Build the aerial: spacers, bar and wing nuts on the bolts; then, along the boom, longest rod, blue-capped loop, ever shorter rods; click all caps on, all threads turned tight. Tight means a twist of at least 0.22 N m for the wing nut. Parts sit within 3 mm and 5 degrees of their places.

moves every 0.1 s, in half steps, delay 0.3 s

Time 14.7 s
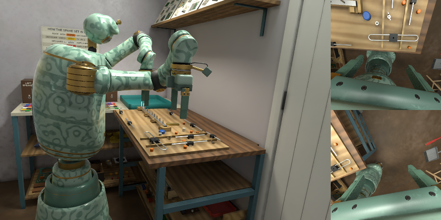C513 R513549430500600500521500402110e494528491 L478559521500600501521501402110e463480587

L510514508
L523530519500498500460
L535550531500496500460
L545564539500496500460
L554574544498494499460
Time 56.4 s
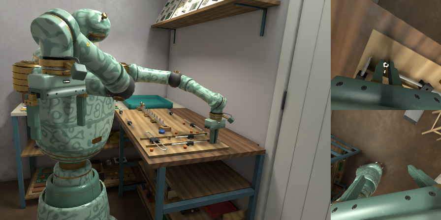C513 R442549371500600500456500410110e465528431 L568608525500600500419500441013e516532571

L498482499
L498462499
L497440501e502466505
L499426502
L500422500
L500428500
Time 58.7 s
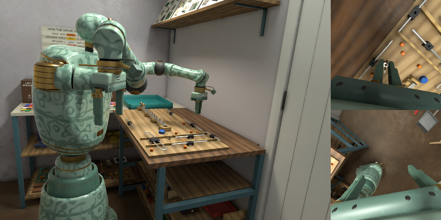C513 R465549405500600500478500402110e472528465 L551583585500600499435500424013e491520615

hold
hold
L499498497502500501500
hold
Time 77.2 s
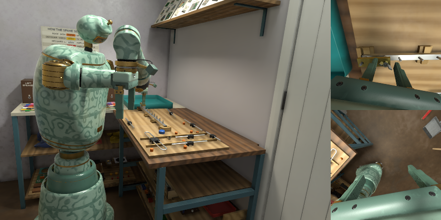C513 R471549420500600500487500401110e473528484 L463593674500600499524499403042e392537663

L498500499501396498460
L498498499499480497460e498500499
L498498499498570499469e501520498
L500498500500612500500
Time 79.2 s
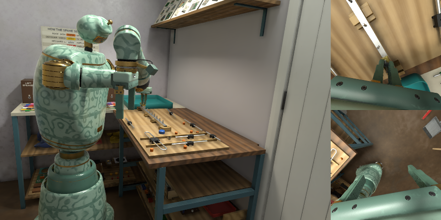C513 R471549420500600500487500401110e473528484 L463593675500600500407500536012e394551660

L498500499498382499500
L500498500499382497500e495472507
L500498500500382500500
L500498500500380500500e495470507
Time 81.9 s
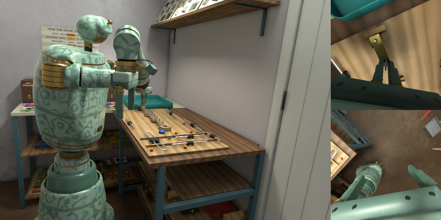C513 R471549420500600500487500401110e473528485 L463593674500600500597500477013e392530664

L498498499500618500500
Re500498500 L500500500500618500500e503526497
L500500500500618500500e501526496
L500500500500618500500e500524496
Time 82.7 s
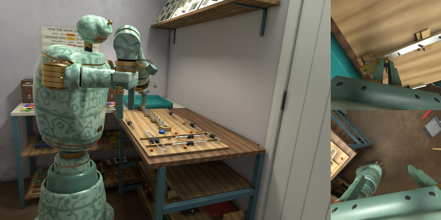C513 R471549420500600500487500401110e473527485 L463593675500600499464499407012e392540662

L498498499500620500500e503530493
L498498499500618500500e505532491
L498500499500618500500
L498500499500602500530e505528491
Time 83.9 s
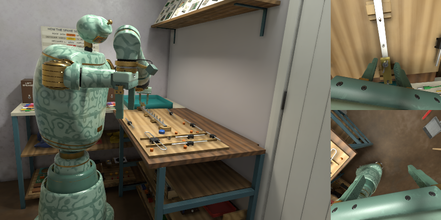C513 R471549420500600500487500401110e473527485 L463593674499600500401499487042e393547661

L500498500500382500500e499480504
L500500500498382499500
L501500498498382499500e498476506
L499498497500380500500
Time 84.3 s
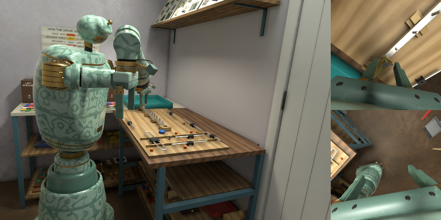C513 R471549420500600500487500401110e473527485 L463593674499600500449500414042e392541662

L500498500500380500500e501480503
L500500500500382500500
L500500500500382500500e499482502
L498498499500398500460
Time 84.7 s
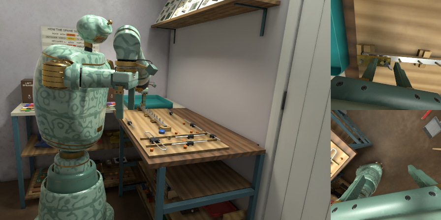C513 R471549420500600500487500401110e473527485 L463593674500600499535499406042e392535663

L498498499501480498460
L500500500500570500466e494516498
L500500500500612500500
L500500500500620500500e499526497
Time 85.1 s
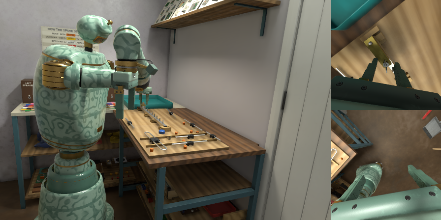C513 R471549420500600500487500401110e473527485 L463593674500600499594500465034e392531664

L498500499500620500500
L498500499500618500500e501524498
L498500499500618500500e502530494
L498500499500618500500
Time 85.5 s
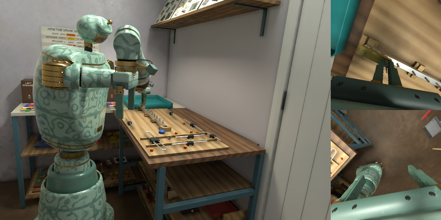C513 R471549420500600500487500401110e473527485 L463593674500600499551500414012e392535663

L500500500500618500500e501522496
L498498499500620500500e504528495
L498498499500620500500e507532494
L498498499500618500500
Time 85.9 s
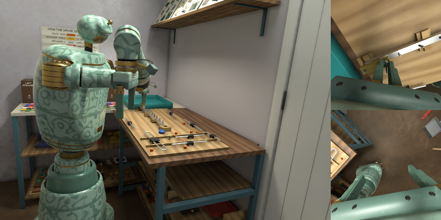C513 R471548420500600500487500401110e473527485 L463593674500600499465499407012e392540662

L498498499500618500500e505528493
L498498499500618500500e504534491
L498500499500620500500e505530491
L497500501500602500530e507528492
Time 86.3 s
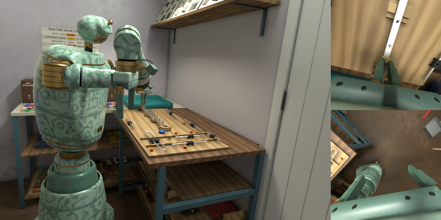C513 R471549420500600500487500401110e473527485 L463593674499600499405499469012e393545661

L497498501500520500500
L498498499500430500500e498482506
L499498497500388500500
L500500500500382500500e495468509
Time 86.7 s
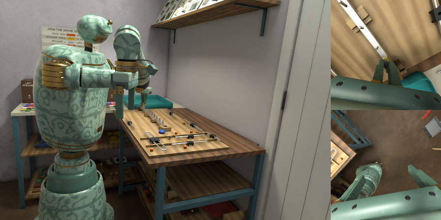C513 R471549420500600500487500401110e473527485 L463593674499600500414500551017e394552659

L500500500500382500500e497472507
L500500500498380499500e498476506
L500498500501382498500
L500498500500382500500e496474505
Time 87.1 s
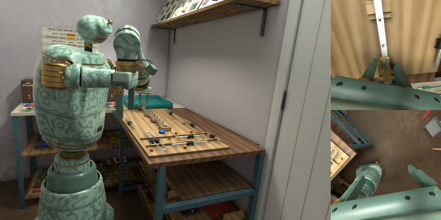C513 R471549420500600500487500401110e473527485 L463593674499600500401499486042e393547661

L501498498500382500500
L501500498500382500500e500478504
L498500499500382500500
L498498499498382499500e495476502
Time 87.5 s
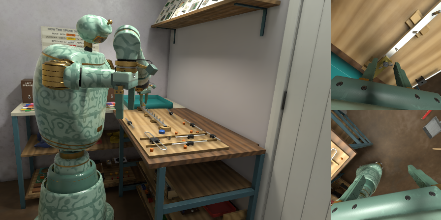C513 R471549420500600500487500401110e473527485 L463593675499600500440499420042e392541662

L500498500499382497500e499480502
L500500500500382500500e499482502
L500500500500380500500
L500498500500388500460e499478502
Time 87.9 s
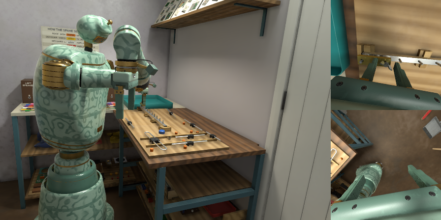C513 R471549420500600500487500401110e473527485 L463593674499600499535499406042e392535663

L498498499500432500460
L498498499500476500460
L500500500500496500487
hold
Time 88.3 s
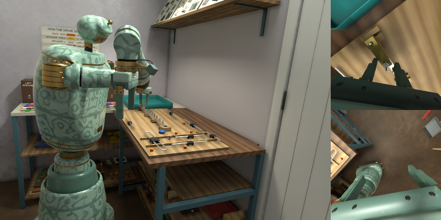C513 R471549420500600500487500401110e473527485 L463593674500600499594500467042e392530664

hold
L500500500501550498500e494512498
L500500500501600498500e499524497
L498500499500618500500
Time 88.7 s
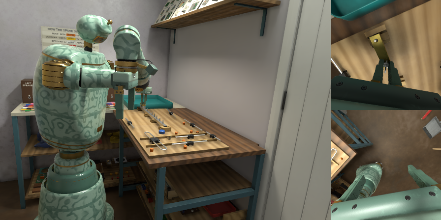C513 R471549420500600500487500401110e473527485 L463593674500600499597500478013e392530664

L498500499500618500500e501522498
L498500499500620500500e501526498
L498500499500620500500e500524496
L498500499500618500500e500524496
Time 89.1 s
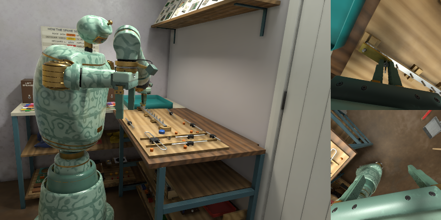C513 R471549420500600500487500401110e473527485 L463593674500600500560500420013e392533663

L500500500499618502500e501524496
L500500500499620502500e506528496
L498500499500620500500
L498498499500618500500e500528494
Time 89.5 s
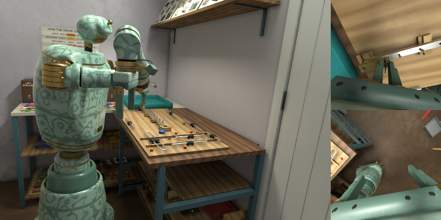C513 R471549420500600500487500401110e473527485 L463593674500600500475499403013e392538662

L498498499500618500500
L498500499500620500500e503530493
L498500499500618500500e507532492
L498500499500618500500e505532491
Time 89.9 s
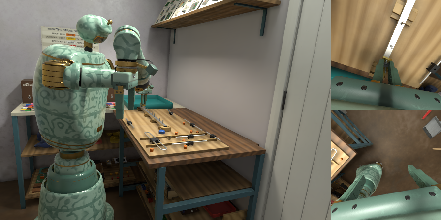C513 R471549420500600500487500401110e473527485 L463594674499600500409499459013e393544661

L497500501500602500530
L497500501500520500500e501506498
L498500499500432500500e499486504
L500498500500390500500e497474507
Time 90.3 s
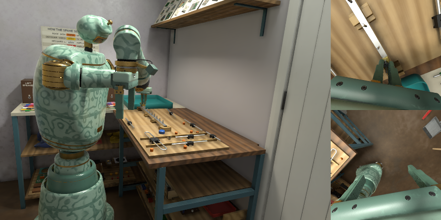C513 R471549420500600500487500401110e473527485 L463594674500600500410500544012e394551660

L500498500500380500500
L500498500500380500500e493468508
L501498498500380500500e495472507
L501498498500382500500e496476505
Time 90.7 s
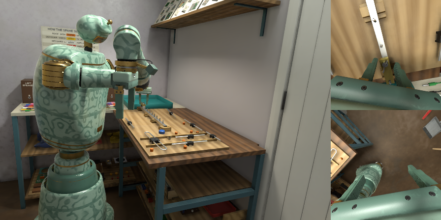C513 R471549420500600500487500401110e473527485 L463594674499600500400499498042e393549660

L500500500500382500500
L500500500501382498500e496472505
L498500499500382500500e497480503
L500498500498382499500
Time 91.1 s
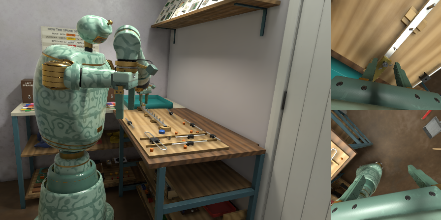C513 R471549420500600500487500401110e473527485 L463593674499600500439499421042e392542662

L500498500498382499500e497478503
L500498500500382500500
L500500500500380500500e499480502
L498500499500382500500
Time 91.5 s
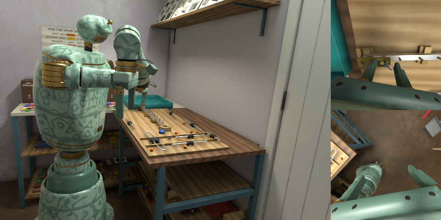C513 R471549420500600500487500401110e473527485 L463594674499600499524499403042e392536663

L498498499500398500460e497482501
L500498500500476500460
L500500500500558500478e496516499
L498500499500598500500
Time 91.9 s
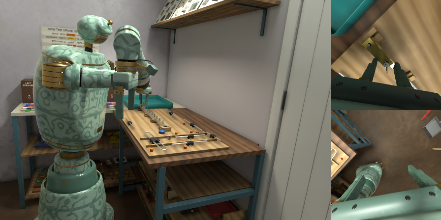C513 R471549420500600500487500401110e473528485 L463594674500600499590500457037e392531663

L500500500500606500500e497524497
L498500499500606500500
L500500500500606500500e498522499
L500500500500606500500
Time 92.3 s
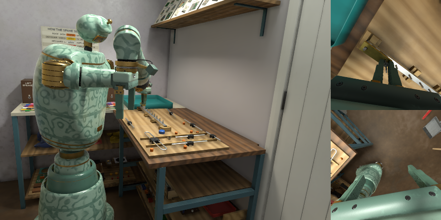C513 R471549420500600500487500401110e473527485 L463593674500600499566500425012e392533663

L498500499500606500500e501522496
L498500499500606500500e498526495
L500500500500606500500e500524496
L498500499500606500500e504526495
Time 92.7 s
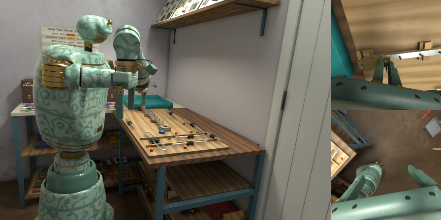C513 R471549420500600500487500401110e473527485 L463594674500600499492499400012e392537663

L498500499500604500500
L498500499500604500500e504524495
L498500499500590500530
L498500499500512500500e503506499
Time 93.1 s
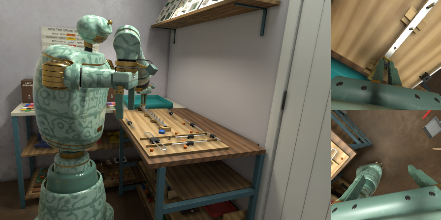C513 R471549420500600500487500401110e473527485 L463594675500600500430499429012e392542662

L498500499500428500500
L500498500500388500500e500474506
L500498500500382500500
L501500498498382499500e496474505
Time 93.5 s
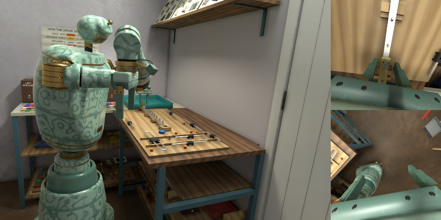C513 R471549420500600500487500401110e473527485 L463594674499600500407499463042e393546661

L501500498498382499500e499478504
L500498500500382500500e499480504
L498498499500382500500
L498500499500382500500e497476503
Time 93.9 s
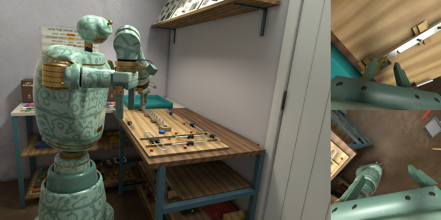C513 R471549420500600500487500401110e473527485 L463594674500600499470499405042e392540662

L500498500500380500500e499480502
L500500500500380500500
L500500500500382500500e499478502
L500498500501382498500e502486501
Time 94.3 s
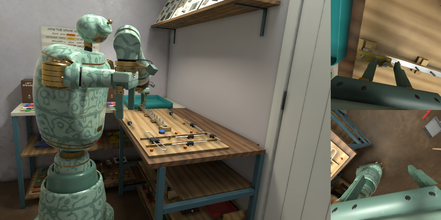C513 R471549420500600500487500401110e473527485 L463594674500600499555500417042e392534663

L498498499500382500500
L500498500498382499500e504482501
L500500500501390498460
L498500499500430500460
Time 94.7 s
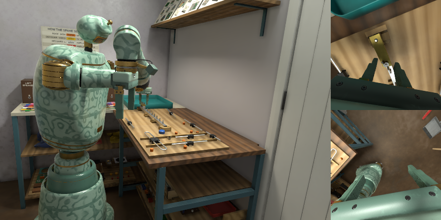C513 R471549420500600500487500401110e473527485 L463594674500600500600500491042e392530664

L498500499500476500472
L500498500
hold
hold
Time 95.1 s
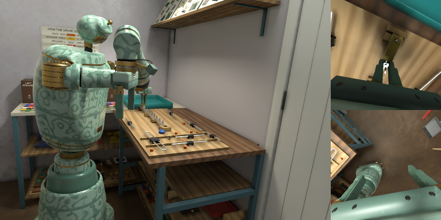C513 R471549420500600500487500401110e473527485 L463594674500600500585501553013e393526664

L500498500500542500500e500514500
L500498500500582500500
L498498499500598500500e496518499
L498498499500600500500
L498498499500600500500e496518499
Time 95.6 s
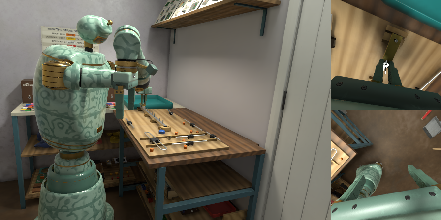C513 R471549420500600500487500401110e473527485 L463594674500600500591500542013e393527664

L498498499500598500500e501522498
L500498500500600500500
L500498500500596500500e501522498
L500498500500580500500
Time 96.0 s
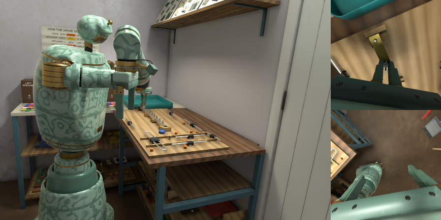C513 R471549420500600500487500401110e473527485 L463594674500600500595500469013e392530664

L498498499500566500500
L498498499500558500500e498510499
L498498499500556500500
L498498499500556500500e500510500
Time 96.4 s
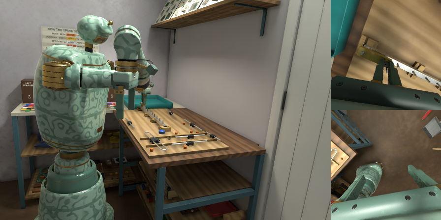C513 R471549420500600500487500401110e473527485 L463594674500600499559499419012e392534663

L498498499500552500500
L500498500500532500500
hold
hold
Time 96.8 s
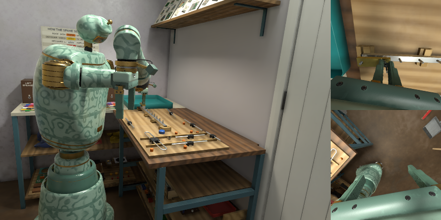C513 R471549420500600500487500401110e473527485 L463594674500600499514499401012e392536663

hold
L500498500500540500500e499512497
L498498499500580500500e501522496
L498498499500596500500
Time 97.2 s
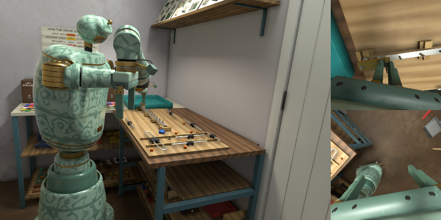C513 R471549420500600500487500401110e473527485 L463594674500600499500499400012e392537663

L500498500500484500500e499494502
hold
hold
hold
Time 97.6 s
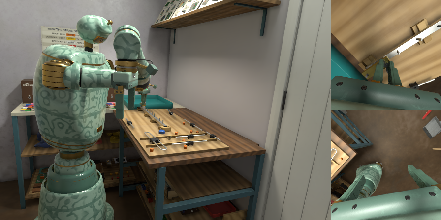C513 R471549420500600500487500401110e473527485 L463594675500600500457499410013e392540662

hold
L498498499500514500500
L498498499500528500500
L500498500500534500500e501510498
L500498500500532500500
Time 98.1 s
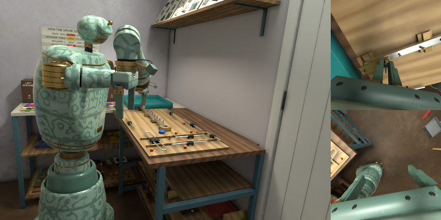C513 R471549420500600500487500401110e473527485 L463594675499600500479499402012e392538663

L498500499500520500500
L498498499500510500500
hold
hold
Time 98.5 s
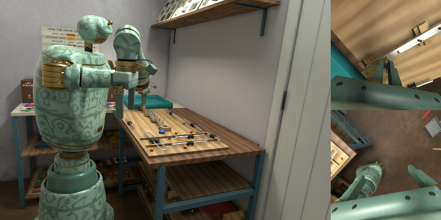C513 R471549420500600500487500401110e473527485 L463594675499600500458499409012e392540662

L498498499500502500517
hold
hold
hold
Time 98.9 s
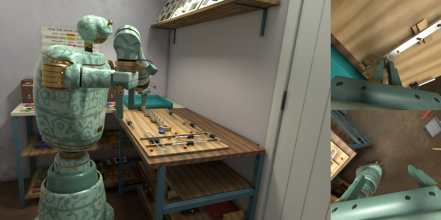C513 R471549420500600500487500401110e473527485 L463594675499600500455500410012e392540662

L500498500
L501482498
L501462492500502500510
L509454469
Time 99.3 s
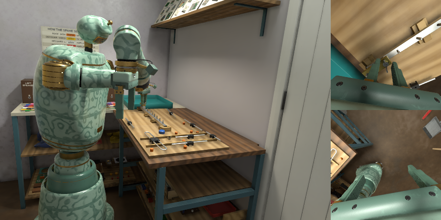C513 R471549420500600500487500401110e473527485 L463594675499600500455500411029e392540662

L519456445498504499500e515484506
L528472421498506499500e524490509
L534490404500506500500e538482508
L535498396499506502500e547482511
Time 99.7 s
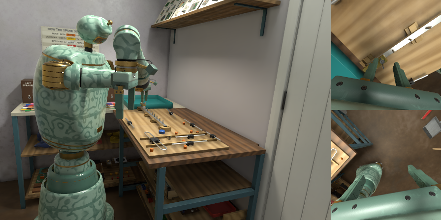C513 R471549420500600500487500401110e473527485 L465586670500600500454500411039e393537663

L535498396497506501500e556484511
L535498396498506499500e566482508
L535498396498506499500e575480505
L535498396498506499500
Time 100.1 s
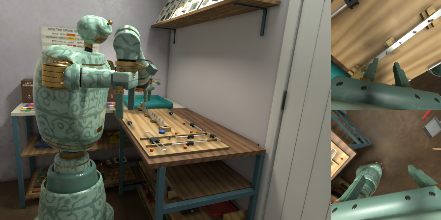C513 R471549420500600500487500401110e473527485 L472584650499600500450500414039e400533665

L535498396498506499500
L535498396498506499500
L535498396498506499500
L536498394498506499500
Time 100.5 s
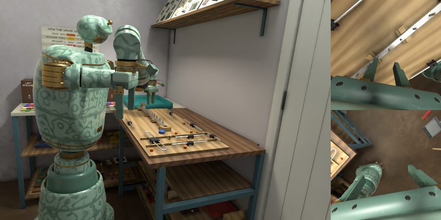C513 R471549420500600500487500401110e473527485 L480583628500600500446500416039e416529666

L536498394498506499500e607474459
L535496396498506499500
L537496396498506499500
L535498396498506499500
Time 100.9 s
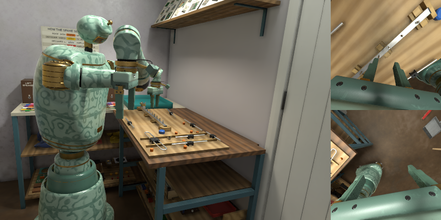C513 R471549420500600500487500401110e473527485 L488583605499600500442500418039e439525662

L535498396498506499500
L535496396498506499500
L535496396
L536498394499506497500
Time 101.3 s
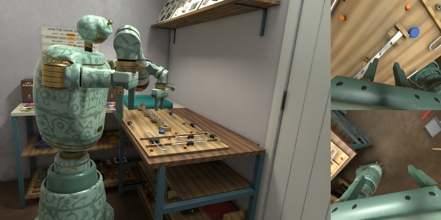C513 R471549420500600500487500401110e473527485 L495583586499600500439500421039e461520649

L537502396499506497500
L536508398498506499500
L535518398498506499500
L532532403498506499500
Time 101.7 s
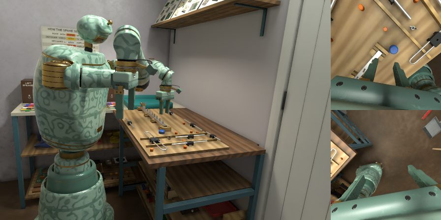C513 R471549420500600500487500401110e473527485 L504582561499600501435500424039e478517630

L531540411497506497500
L528542427497504497500
L521542444499504497500
L516534459
